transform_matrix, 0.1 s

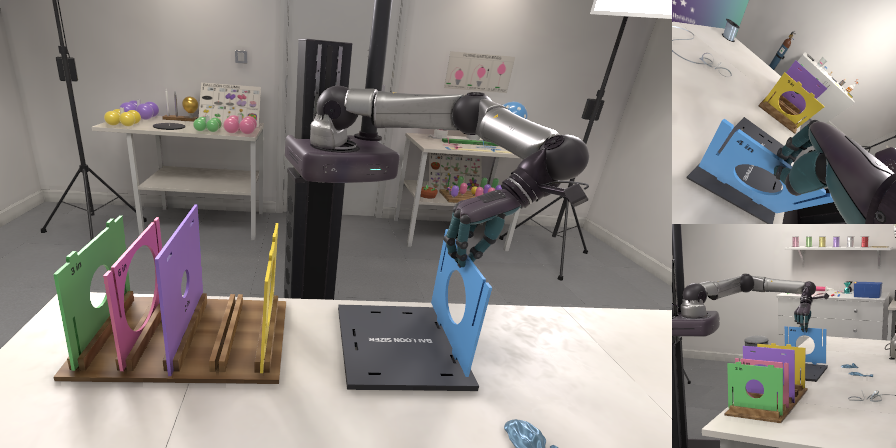R 598 71 959, -2 -14 -99, -24 -96 14, 0, tips 15 38 123, 22 52 126, 6 51 125, -10 40 61, -20 38 54. Base. Camera 1116 -378 1283, -86 33 -40, 32 94 8
matrix: 0.971 -0.239 -0.022 0.598 -0.240 -0.961 -0.136 0.071 0.011 0.138 -0.990 0.959; gripper: 0.000; thumb: 0.015 0.038 0.123; index: 0.022 0.052 0.126; middle: 0.006 0.051 0.125; ring: -0.010 0.040 0.061; little: -0.020 0.038 0.054
base: 0.000 0.000 0.000

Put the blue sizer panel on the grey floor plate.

matrix: 0.973 -0.231 -0.022 0.597 -0.231 -0.963 -0.138 0.070 0.010 0.139 -0.990 0.956; thumb: 0.020 0.071 0.106; index: 0.019 0.033 0.117; middle: 0.005 0.036 0.116; little: -0.020 0.038 0.055
